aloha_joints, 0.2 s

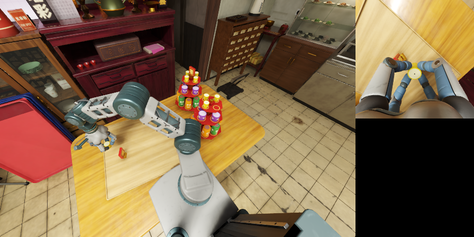R joints 19 -71 39 80 0 60 63, 501 314 898, 1 1 -100, 98 -20 1, 28, tips 0 -23 157, 22 0 157, 0 24 157, -24 0 157. Torso joints 579. Base. Camera 5 125 1545, 54 -32 -78, -51 -86 0
[0.329, -1.242, 0.688, 1.401, 0.003, 1.042, 1.107, 0.17, 0.000, -0.023, 0.157, 0.022, 0.000, 0.157, 0.000, 0.024, 0.157, -0.024, 0.000, 0.157, 0.579, 0.000, 0.000, 0.000]

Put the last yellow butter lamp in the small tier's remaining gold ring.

[0.429, -1.305, 0.552, 1.503, -0.011, 1.086, 1.187, 0.08, 0.000, -0.016, 0.154, 0.010, 0.000, 0.152, 0.000, 0.013, 0.152, -0.012, 0.000, 0.152, 0.579, 0.000, 0.000, 0.000]
